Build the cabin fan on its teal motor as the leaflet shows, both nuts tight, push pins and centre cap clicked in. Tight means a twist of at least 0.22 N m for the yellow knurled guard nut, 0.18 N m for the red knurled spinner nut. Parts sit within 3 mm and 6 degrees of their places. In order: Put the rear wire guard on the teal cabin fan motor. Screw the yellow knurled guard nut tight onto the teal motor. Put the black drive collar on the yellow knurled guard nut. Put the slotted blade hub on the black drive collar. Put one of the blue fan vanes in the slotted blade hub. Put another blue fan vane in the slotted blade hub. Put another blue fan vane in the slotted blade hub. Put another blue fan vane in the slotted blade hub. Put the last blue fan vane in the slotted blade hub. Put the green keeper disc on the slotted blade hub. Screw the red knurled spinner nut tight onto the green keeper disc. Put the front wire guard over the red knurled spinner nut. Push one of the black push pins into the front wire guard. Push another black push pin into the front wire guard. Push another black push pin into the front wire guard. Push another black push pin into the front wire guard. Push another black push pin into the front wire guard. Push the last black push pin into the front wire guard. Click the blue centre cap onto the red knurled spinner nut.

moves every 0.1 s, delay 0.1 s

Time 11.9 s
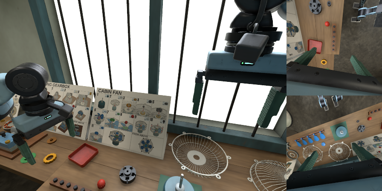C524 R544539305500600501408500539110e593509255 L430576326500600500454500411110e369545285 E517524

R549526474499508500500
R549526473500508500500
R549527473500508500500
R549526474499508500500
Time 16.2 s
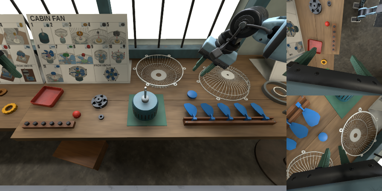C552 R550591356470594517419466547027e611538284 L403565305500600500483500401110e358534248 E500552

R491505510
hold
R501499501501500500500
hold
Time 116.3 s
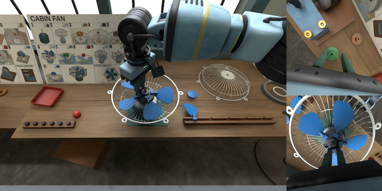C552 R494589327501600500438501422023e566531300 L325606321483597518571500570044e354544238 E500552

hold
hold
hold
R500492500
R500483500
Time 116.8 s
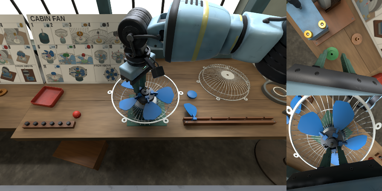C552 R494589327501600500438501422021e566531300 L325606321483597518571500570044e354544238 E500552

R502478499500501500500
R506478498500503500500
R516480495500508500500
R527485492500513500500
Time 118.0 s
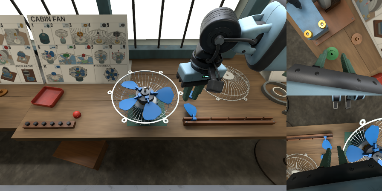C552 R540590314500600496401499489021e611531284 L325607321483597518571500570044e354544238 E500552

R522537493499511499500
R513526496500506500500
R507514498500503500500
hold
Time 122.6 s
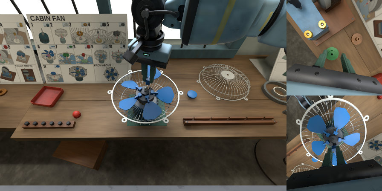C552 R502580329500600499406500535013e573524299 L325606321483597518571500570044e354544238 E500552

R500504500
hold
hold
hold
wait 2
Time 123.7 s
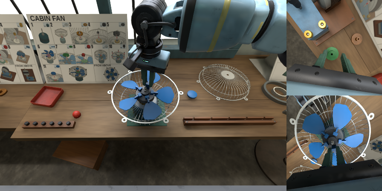C552 R502585329500600500407500535013e573526299 L325606321483597518571500570044e354544238 E500552

R500505500
R500505500
R500505500
R500506500
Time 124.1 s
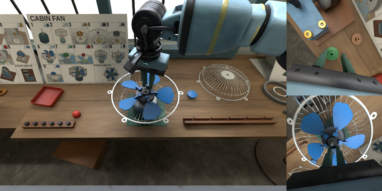C552 R502587329500600500407500536013e573527299 L325606321483597518571500570044e354544238 E500552

R500506500
R500504500
hold
hold
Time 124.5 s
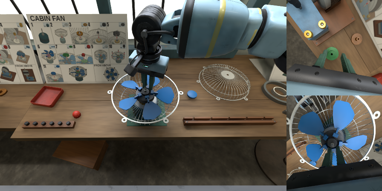C552 R502589329500600500407500535013e573528299 L325606321483597518571500570044e354544238 E500552

R500501500500500500510
R500501500500500500508
hold
hold
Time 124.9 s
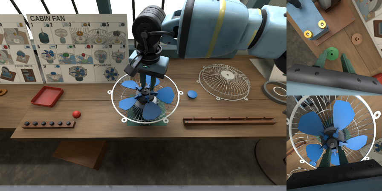C552 R502589329500600500407500536021e573528299 L325606321483597518571500570044e354544238 E500552

hold
hold
R500491500 L501510495492500493500
R500482500500501500500 L503519490485500486500
R502477500500503500500 L504520493487500488500
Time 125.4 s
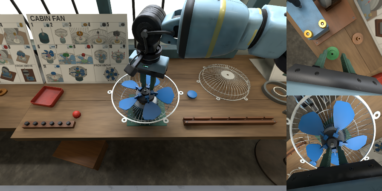C552 R501586329500600500407500536021e573526299 L325609320490599510571500570044e356545244 E500552

R506477499500506500500 L503517496493500493500
R516479496500515500500e515484494 L502514498497500497500
R527484492500525500500 L500513498
R539489490500536500500 L500508500
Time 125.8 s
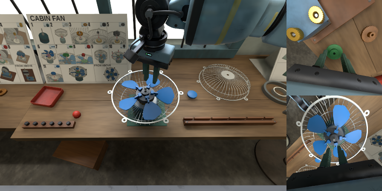C552 R505578328500600500412500547021e576522298 L327616318500600500571500570044e358548249 E500552

R549494488500546500500
R553495486500550500500
R553495486499550500500e546491475
R552495486499550500500
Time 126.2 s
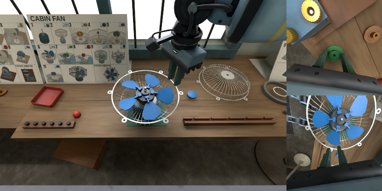C552 R525574323500600501458499591021e596518290 L326618318500600500571500570044e358549250 E500552

R552495487500550500500
R553496487500550499500
R553496486499551499500e538499465
R552495486499550500500e535500463
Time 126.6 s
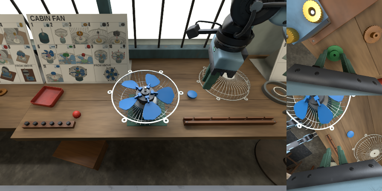C552 R551572317500600500542500591021e619516273 L326617318500600500571500570044e358548249 E500552

R553495486500550500500e534506461
R553496486500550499500e530510462
R553496487499551499500e526512463
R551495487499549500500e523512462
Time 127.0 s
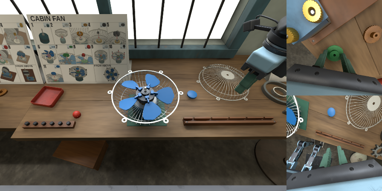C552 R575570311500600501593500536021e633520256 L326618318500600500571500570044e358549250 E500552

R548495488500546500500e520517465 L500500500
R538497490500537499500e514518475
R526499494499525499500e507511486
R513499497499513499500e503504493
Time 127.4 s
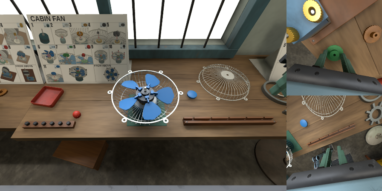C552 R594568306499600500597501474021e639527244 L326618318500600500571500570044e358549250 E500552

R504499499
hold
hold
L500500500500500500460
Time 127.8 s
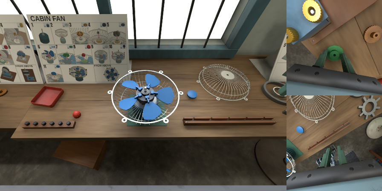C552 R596568305500600500595500467021e640527243 L326618318500600500571500570044e359549249 E500552

L500500500500500500460
L500500500500500500460
hold
hold
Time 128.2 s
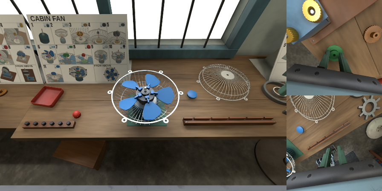C552 R596568305500600500595500468021e640527243 L326618318500600500571500570029e358549249 E500552

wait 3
L500492500
L500483500
L502478500
L507477500500502500500
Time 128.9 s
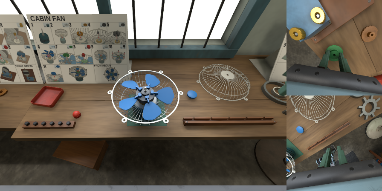C552 R596568305500600500595500468021e640527243 L327613318500600500571500570029e358547249 E500552

L517478500500505500500e495489492
L529479501500508500500
L542484500500513500500
L553488500500516500500
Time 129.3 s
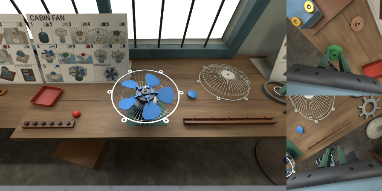C552 R596567305500600500595500468021e640527243 L336603318499600501578500563029e356543244 E500552

L559489500499518499500
L560489500499518499500
L561490500500518499500
L561490500500518499500
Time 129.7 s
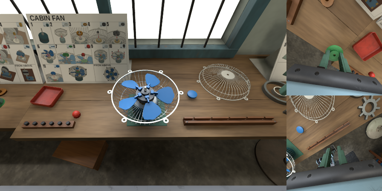C552 R596567305500600500595500468021e640527243 L362598318499600500592501540029e355542241 E500552

L561489501499519499500e505496515
L561489501499519499500e507494520
L561489500500518499500
L561490500500518500500
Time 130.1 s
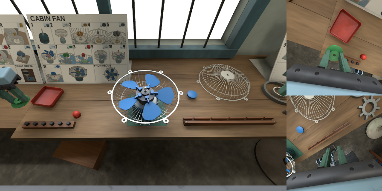C552 R596568305500600500595500468021e640527243 L389594318500600500599500512029e357541247 E500552

L560489500500518500500
L560490500499518499500
L560489500499518499500
L561489500500519500500e526494537
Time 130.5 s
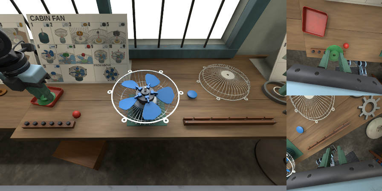C552 R596568305500600500595500468021e640527243 L415589319500600500599500484029e363540260 E500552

L560489501500518500500e529491537
L560489501500518499500
L560490500500518499500
L560489500500518500500
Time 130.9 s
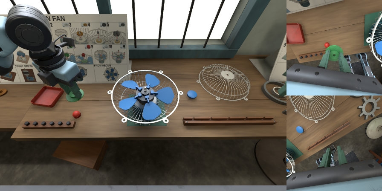C552 R596568305500600500595500468021e640527243 L442584319500600500590500457029e376538276 E500552

L559489500500518500500e544492532
L560489500500518499500e547492529
L560489500500518499500e548493525
L559489500500518500500e552492522
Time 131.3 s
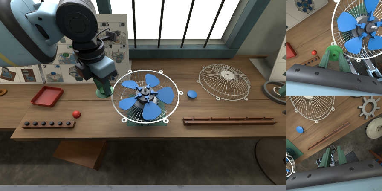C552 R596568305500600500595500468021e640527243 L469579319500600500575500434029e395535291 E500552

L552490500501516500500e546492516
L541494500501512499500e536494510
L526499501500508499500e524499506
L513504501500504500500
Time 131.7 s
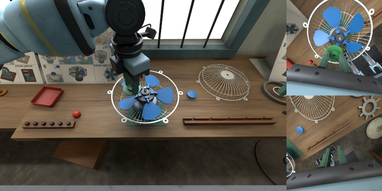C552 R596568305500600500595500468021e639527243 L491576320499600500558500419029e418532299 E500552

L505504500
hold
L500501500500500499500
hold
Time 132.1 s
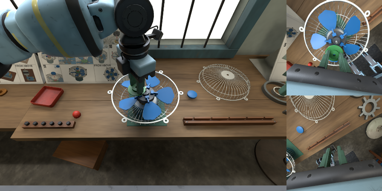C552 R596568305500600500595500468021e640527243 L492577319500600500557501418029e419533299 E500552

L500500500
hold
hold
L506501504
L512502508
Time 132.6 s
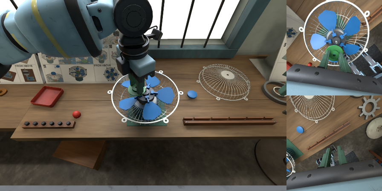C552 R596568305500600500595500468021e640527243 L492577320500600500557500418029e419533299 E500552

L514502510
L514502509
L509504506
L505506503
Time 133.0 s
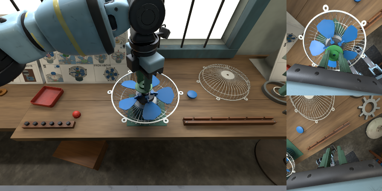C552 R596568305500600500595500468021e640527243 L498578324500600500557500418029e425533300 E500552

L502506501
L500506500
L500504500
hold
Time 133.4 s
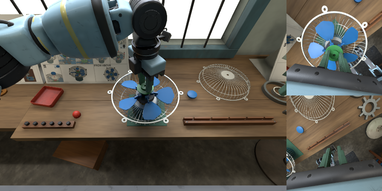C552 R596568305500600500595500468021e640527243 L499581324500600500557500418029e427535300 E500552

hold
L500505500
L500510500
L500510500
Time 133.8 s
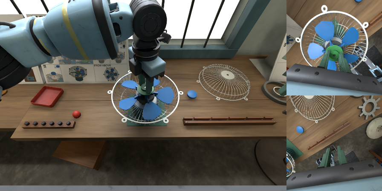C552 R596568305500600500595500468021e640527243 L499582324500600500557500418029e427536300 E500552

L500508500
hold
hold
hold
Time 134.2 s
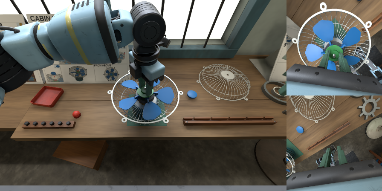C552 R596568305500600500595500468021e640527243 L499585324500600500557500418029e426538300 E500552

L500501500500500501515
hold
hold
hold
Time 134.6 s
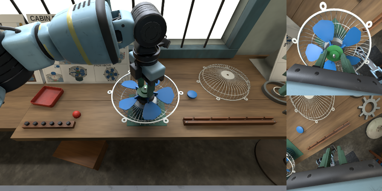C552 R596568305500600500595500468021e640527243 L499585324499600500557501418044e427537300 E500552

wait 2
L500491500
L500482500
L499478500500498500500e500485499
L496479500500494500500
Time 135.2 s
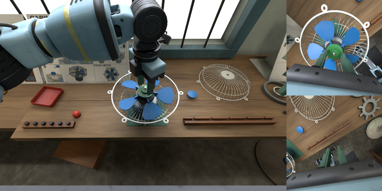C552 R596568305500600500595500468021e640527243 L499580324499600500557501418044e427534300 E500552

L488484500500485500500
L481491499500474500500
L473499499500462500500
L467505498500454500500e469501494
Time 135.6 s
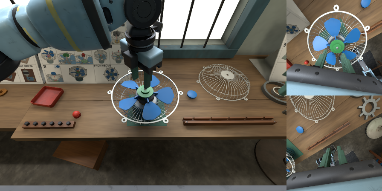C552 R596568305500600500595500468021e640527243 L493574324500600501579501439044e420532299 E500552

L465508497499451500500e467500492
L465508497499450500500e466501490
L465509498500449500500e468501489
L464509498500449500500
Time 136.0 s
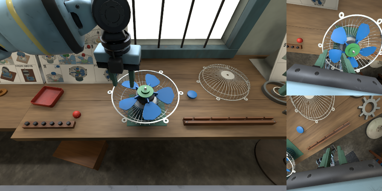C552 R596568305500600500595500468021e640527243 L477578323500600500600500510044e405532295 E500552

L464507498500450500500
L464509498499449501500
L465511498499449501500e471504484
L465514497500450500500e473503483
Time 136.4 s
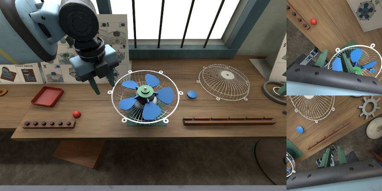C552 R596568305500600500595500468021e640527243 L463581322500600500571500571044e394534290 E500552

L465520497500450500500e472507481
L465526498500450500500e473511480
L465529498500450500500e477513481
L465530498500450501500e478513480
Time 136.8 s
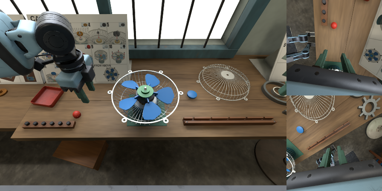C552 R596568305500600500595500468021e640527243 L446592321500600500492500600044e379539279 E500552

L465530498500450501500e480513480
L467528498500453500500e481511480
L474522498500463500500
L482514498500474500500
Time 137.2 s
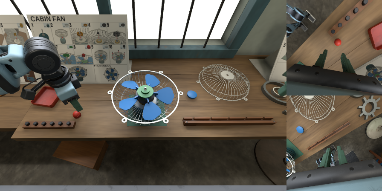C552 R596568305500600500595500468021e640527243 L431604320500600500428500570044e371543271 E500552

L492507499500487500500
hold
hold
hold
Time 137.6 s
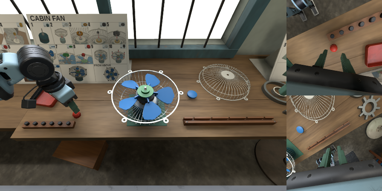C552 R596568305500600500595500468021e640527243 L428607319500600500417500556044e370544269 E500552

hold
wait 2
L500509498500487500500
L500518496500476500500
L499520496500481500500
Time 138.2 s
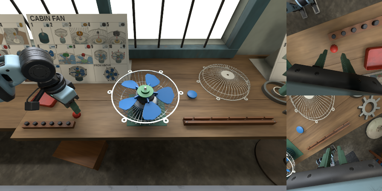C552 R596568305500600500595500468021e640527243 L428610319500600500411500545044e370545269 E500552

L499517498500489500500
L500515499
L501513500
L500508500
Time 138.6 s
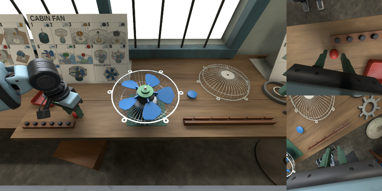C552 R596568305500600500595500468021e640527243 L428617318499600500405500531044e370549269 E500552

L500502500
Le500497500
hold
hold
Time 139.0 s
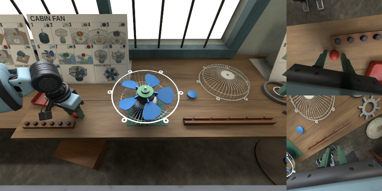C552 R596568305500600500595500468021e640527243 L428618318500600500405500532044e370550269 E500552

hold
hold
L500500500500500500460
L500500500500500500460
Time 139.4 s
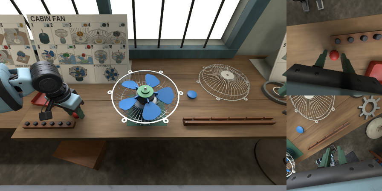C552 R596568305500600500595500468021e640527243 L428619318500600500405500532043e370549269 E500552

L500500500500500500464
hold
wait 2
L500491500
L500483500
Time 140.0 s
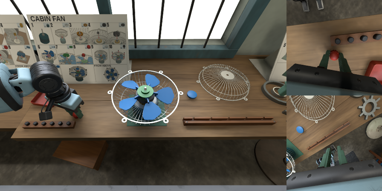C552 R596568305500600500595500468021e640527243 L428618318500600500405500532028e370549269 E500552

L501477501500498500500
L505474501500496500500
L516468502500489500500
L528463503500481500500e514484518
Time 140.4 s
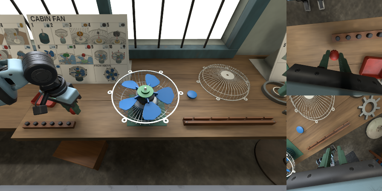C552 R596568305500600500595500468021e640527243 L429609318500600500404500529028e370546269 E500552

L538461504499474500500e522482525
L544462505499470500500e530482529
L547464506500468500500
L549468506500466500500
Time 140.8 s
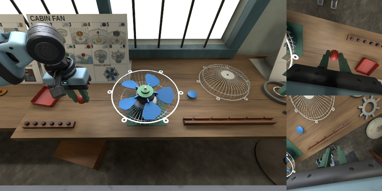C552 R596568305500600500595500468021e640527243 L444592320500600500400500492028e379539280 E500552

L553474506500464500500
L556481507500462500500e547486526
L558486507500460500500e550487523
L557488507500460500500e552487519
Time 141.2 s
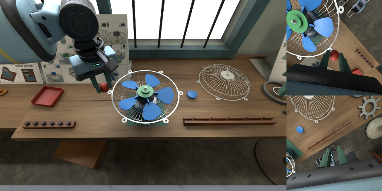C552 R596568305500600500595500468021e640527243 L471580323500600499424499435028e404531294 E500552

L551491506501464500500
L541493505501471499500
L526500503500481499500
L513504502500490500500
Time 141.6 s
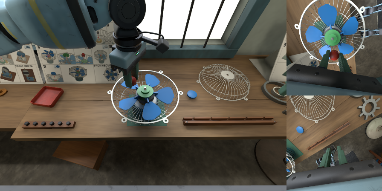C552 R596568305500600500595500468021e639527243 L491576326500600499464499407028e421528299 E500552

L505505501501496500500
hold
hold
hold
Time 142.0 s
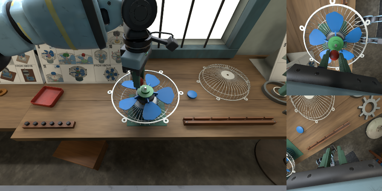C552 R596568305500600500595500468021e640527243 L494577326500600500469500405028e422528299 E500552

hold
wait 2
L506501498
L511503496
L513505495
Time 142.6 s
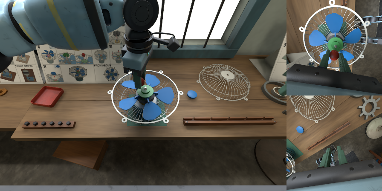C552 R596568305500600500595500468021e640527243 L495578325500600500469500405028e423528299 E500552

L511505496
L506505498
L502506499
L501507499
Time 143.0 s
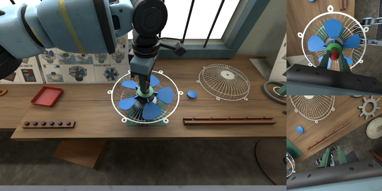C552 R596568305500600500595500468021e640527243 L499580324500600500469500405028e427530300 E500552

L500506500
L500504500
hold
hold
L500501500500523500500e500500500
